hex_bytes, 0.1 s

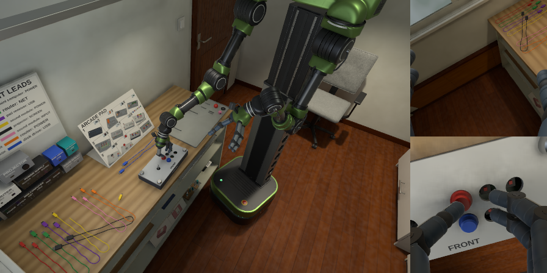R -162 1104 924, 8 99 11, 57 -14 81, 27, tips 0 -24 147, 12 20 147, -12 20 147. L 108 663 632, -61 53 -59, -49 34 81, 126, tips 0 75 145, 12 -75 147, -12 -74 146. Base. Camera 1184, 5 72 70, 100 -7 0

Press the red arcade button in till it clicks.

7F880C7CB800800800C0F8008227FE800800800800800800800800800800800800000800800800800800800800800800800800800
